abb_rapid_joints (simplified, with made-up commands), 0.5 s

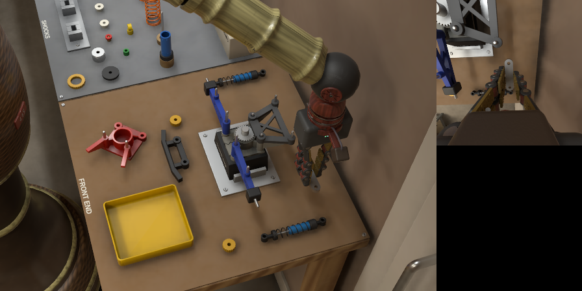R joints 5 59 16 45 0 59 -121, 832 -68 79, 0 0 -100, 89 45 -1, 17. Torso joints 340. Camera 738 -822 1191, -7 57 -82, 99 15 2
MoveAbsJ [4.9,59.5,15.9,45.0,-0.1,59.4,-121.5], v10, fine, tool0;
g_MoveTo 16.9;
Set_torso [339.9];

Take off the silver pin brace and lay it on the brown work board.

MoveAbsJ [4.8,63.1,16.7,43.5,-0.2,55.9,-121.4], v100, fine, tool0;
g_MoveTo 9.4;
